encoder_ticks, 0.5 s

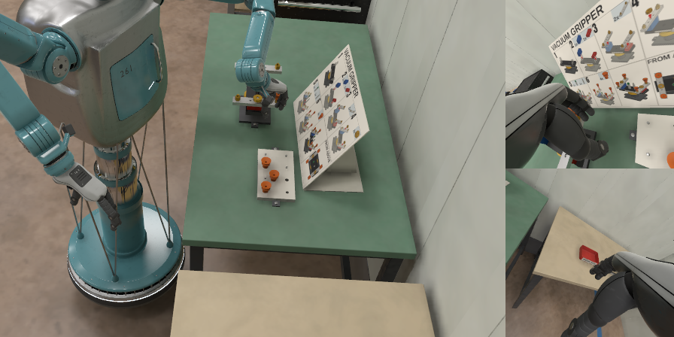R joints 9 143 -42 129 -31 5 157, 339 -455 1153, 0 0 -100, 100 0 0, 96, tips 15 -12 123, 21 106 124, 4 106 125. L joints 94 31 -110 103 -114 102 -33, 464 228 1020, 0 0 -100, -29 -96 0, 48, tips 15 -16 124, 21 -79 126, 4 -79 126. Torso joints 415. Base. Camera 973 -1061 2198, -27 63 -72, 88 47 8
2154,3673,1572,3516,1701,2103,3833,96,15,-12,123,21,106,124,4,106,125,3117,2401,796,3220,748,3209,1673,48,15,-16,124,21,-79,126,4,-79,126,415,0,0,2048

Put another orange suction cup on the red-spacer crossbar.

2155,3673,1571,3516,1701,2104,3833,96,15,-12,123,21,106,124,4,106,125,3003,2174,799,2908,747,3163,1677,49,15,-15,125,21,-79,126,4,-79,126,415,0,0,2048
